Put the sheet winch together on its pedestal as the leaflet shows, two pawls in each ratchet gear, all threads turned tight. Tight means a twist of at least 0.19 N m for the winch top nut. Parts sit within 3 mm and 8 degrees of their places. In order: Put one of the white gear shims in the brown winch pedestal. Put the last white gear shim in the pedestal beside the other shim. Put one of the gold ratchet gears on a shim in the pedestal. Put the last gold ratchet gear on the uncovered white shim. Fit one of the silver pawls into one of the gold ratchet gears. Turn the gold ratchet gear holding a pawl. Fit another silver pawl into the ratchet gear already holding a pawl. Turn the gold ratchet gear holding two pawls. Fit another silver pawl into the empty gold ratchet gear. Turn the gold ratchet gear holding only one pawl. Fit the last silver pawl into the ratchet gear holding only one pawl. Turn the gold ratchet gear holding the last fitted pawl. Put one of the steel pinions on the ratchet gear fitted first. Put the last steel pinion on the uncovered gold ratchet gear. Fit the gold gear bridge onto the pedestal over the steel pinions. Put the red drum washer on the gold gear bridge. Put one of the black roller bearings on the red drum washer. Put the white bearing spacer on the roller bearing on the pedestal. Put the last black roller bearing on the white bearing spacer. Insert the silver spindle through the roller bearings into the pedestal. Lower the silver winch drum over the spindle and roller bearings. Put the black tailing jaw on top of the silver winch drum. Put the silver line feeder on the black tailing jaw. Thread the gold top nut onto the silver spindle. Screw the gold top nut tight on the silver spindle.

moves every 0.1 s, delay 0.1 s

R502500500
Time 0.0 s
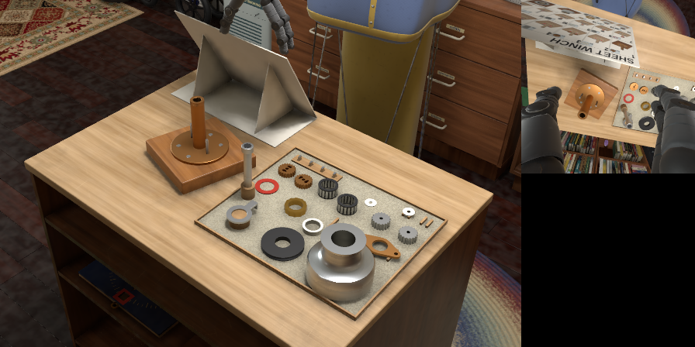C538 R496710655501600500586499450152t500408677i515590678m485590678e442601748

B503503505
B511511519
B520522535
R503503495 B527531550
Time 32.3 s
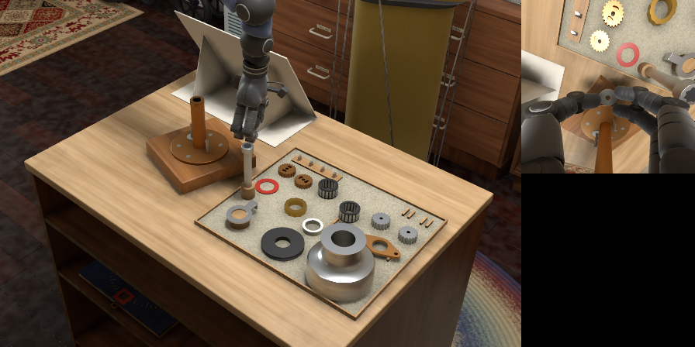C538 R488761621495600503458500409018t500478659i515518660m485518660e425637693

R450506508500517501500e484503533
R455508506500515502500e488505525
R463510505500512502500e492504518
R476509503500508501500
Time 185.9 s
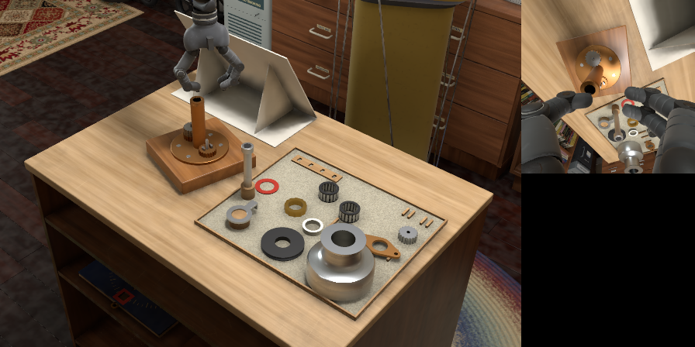C538 R473738634503599489598500520047t500465659i515534660m485534660e413635727

R552512479500524500500e518482440
R551514478500524500500e521492439
R549515478500524500500e523502442
R549514477499524500500e525504444
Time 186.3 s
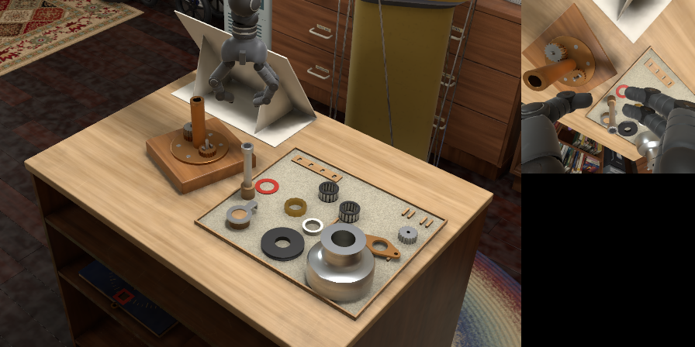C538 R494743624498599490599500484047t500465659i515534660m485534660e422631700

R549515477499524500500e530508443
R549513474499525500500e533507443
R548515474500524500500e537506444
R547514474500523499500e540493447
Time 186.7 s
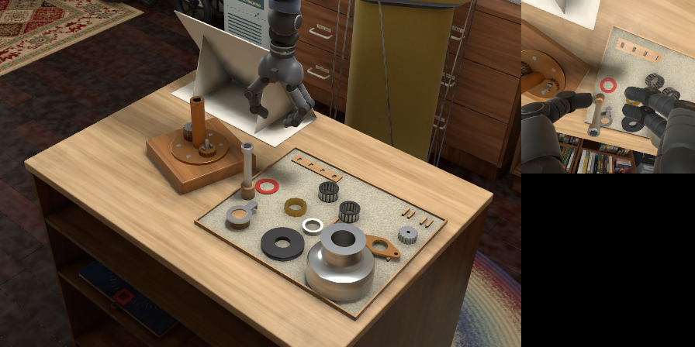C538 R515749613494599491586500449047t500465659i515534660m485534660e437633674

R546515474499523499500e542496451
R545513472499524500500e544496453
R545516472499524500500e548496454
R545514469499524500500e548500458
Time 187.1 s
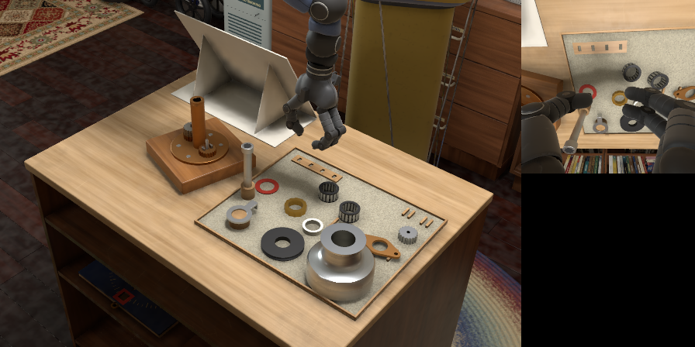C538 R534756601492599494563501422047t500465659i515534660m485534660e457631652

R545515469499524500500e550502461
R544515469499524500500e551500464
R543513467499524500500e550507468
R543514466499524499500e547516472
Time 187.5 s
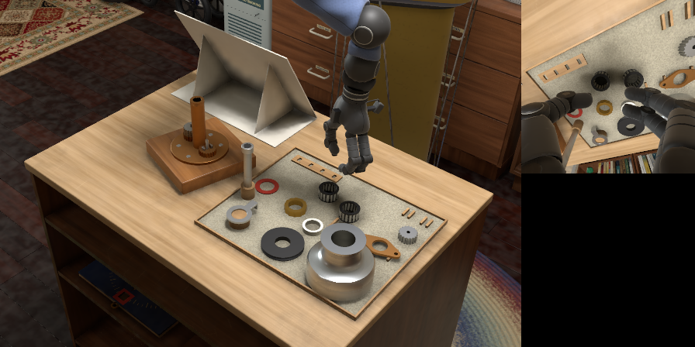C538 R553762587490599497531501405047t500465659i515534660m485534660e480632636

R542515466499524499500e545521476
R542515465498524500500e548523477
R541517466499523500500e549524480
R540514463499523500500
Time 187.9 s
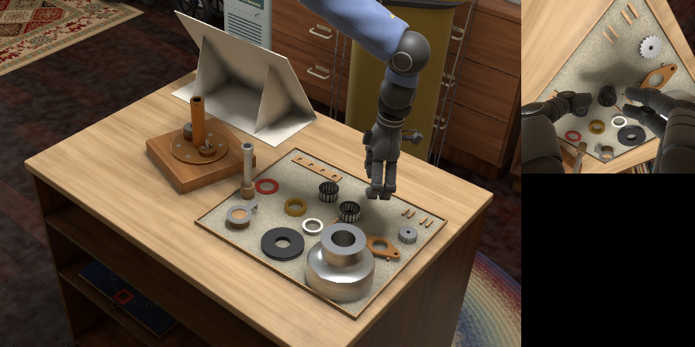C538 R570769572490599502495501400047t500465659i515534660m485534660e501641626

R537515466498522500500
R531520472498518500500
R521519480498513500500
R511516489499507500500
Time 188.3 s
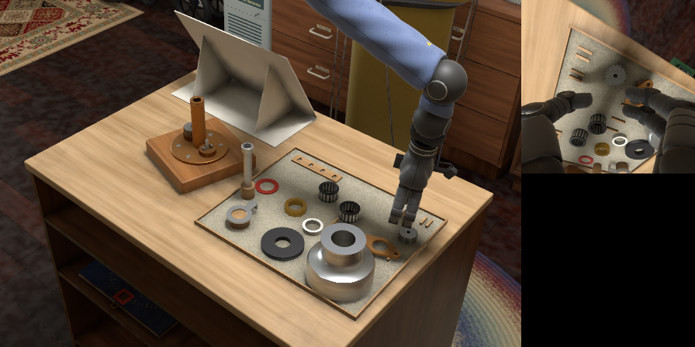C538 R585776558491600504466501406047t500465659i515534660m485534660e519651621

R504511496499503500500
hold
hold
hold
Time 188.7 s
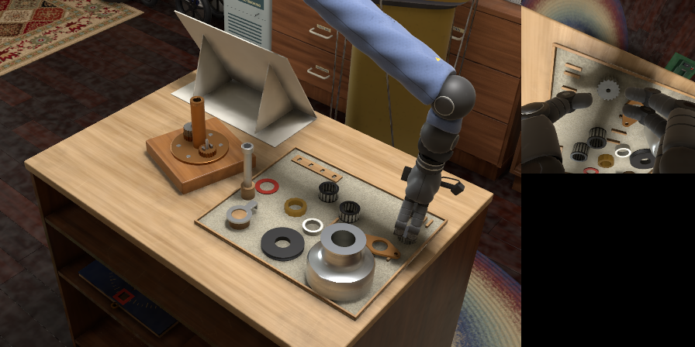C538 R586780556491600504461501408047t500465659i515534660m485534660e521654621

hold
R501501501
R501501502
hold
hold
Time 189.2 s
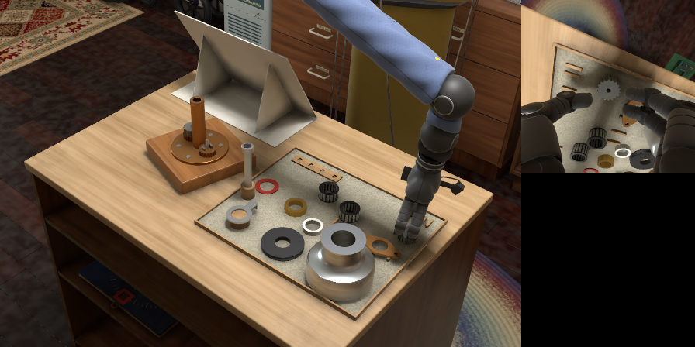C538 R586780556491600504461500408047t500465659i515534660m485534660e521654621

hold
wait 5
R501507501
R501514501e507506499
R501519502
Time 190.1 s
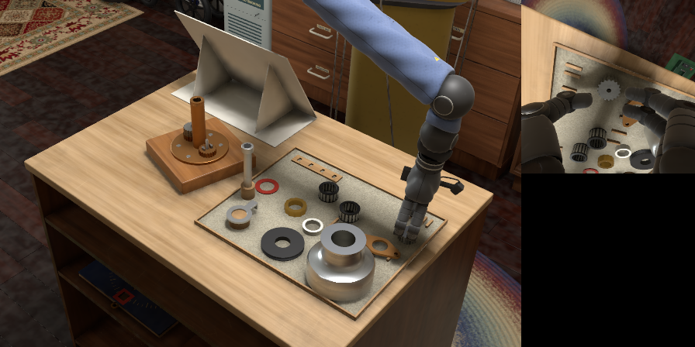C538 R586782556491600504461500408047t500465659i515534660m485534660e522655621

R501519501499499500500
R500515501
R500508500
R501503501
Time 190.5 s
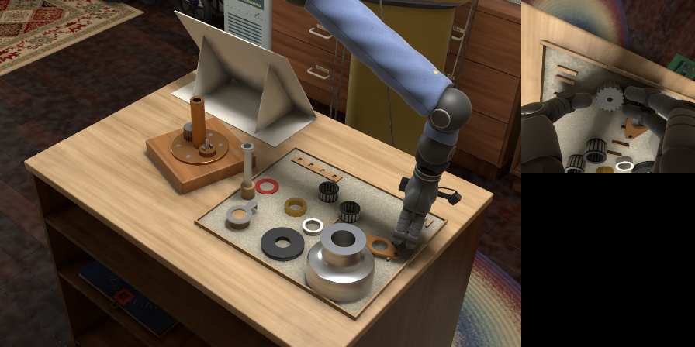C538 R586789556491600504462500407047t500465659i515534660m485534660e523659621

hold
hold
hold
Rt500507500i500491500m500492500
Rt500511500i500488500m500488500
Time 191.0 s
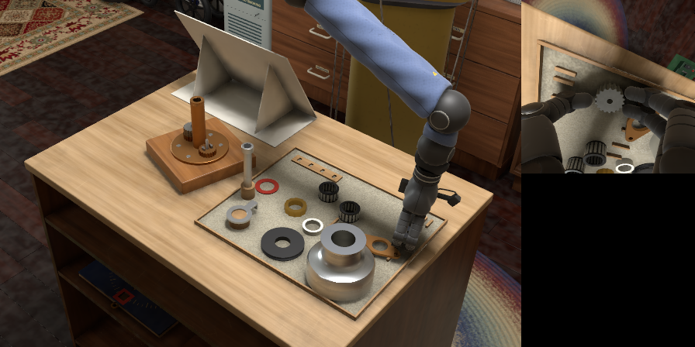C538 R586789557491600503462500407046t500465659i515534660m485534660e523659621

Rt500512500i500488500m500488500
Rt500500499i500500499m500501500
Rt500503497i500497497m500500498
Rt500507495i500494495m500497496
